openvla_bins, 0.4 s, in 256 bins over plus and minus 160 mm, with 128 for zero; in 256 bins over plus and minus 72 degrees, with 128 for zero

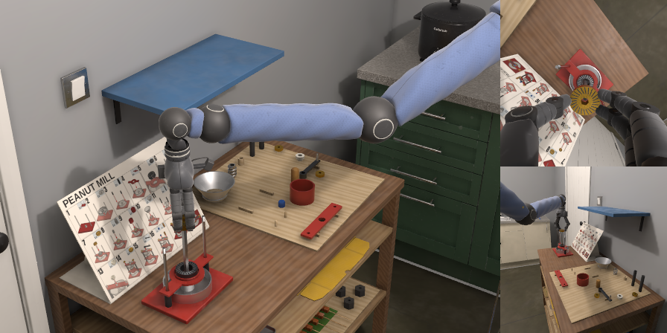R -169 126 1935, 2 85 52, 16 51 -85, 43, tips 0 -33 176, 15 33 178, -15 32 177. Base. Camera 2129, -1 -86 -51

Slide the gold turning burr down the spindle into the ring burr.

129 134 131 128 128 128 48 128 128 128 128 128 128 128 128 128 128 128 128
